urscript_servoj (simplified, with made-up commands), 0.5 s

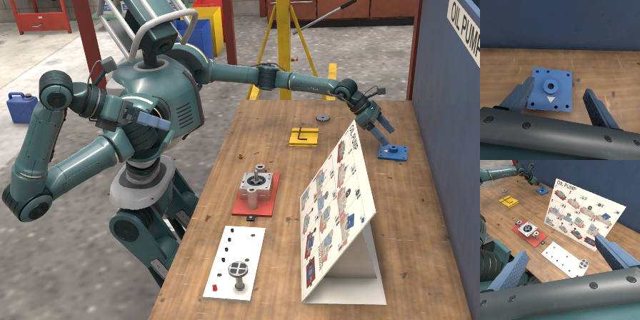R joints 108 126 -41 119 -35 96 -32, 170 -388 1285, 68 47 -56, 68 -68 26, 110. L joints 68 32 -66 61 -121 47 13, 728 230 933, 68 -19 -71, -26 -97 0, 81. Torso joints 401. Base. Camera 561 -1289 1743, -19 84 -51, 98 18 -8
right: servoj([1.8764, 2.2025, -0.7084, 2.0840, -0.6039, 1.6693, -0.5608])
right: rq_move(0)
left: servoj([1.1940, 0.5597, -1.1604, 1.0611, -2.1048, 0.8164, 0.2332])
left: rq_move(68)
set_torso([0.401])
set_base([0.000, 0.000, 0.0000])

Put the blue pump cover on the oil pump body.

left: servoj([1.1923, 0.5318, -1.1560, 0.9781, -2.0741, 0.7833, 0.1675])
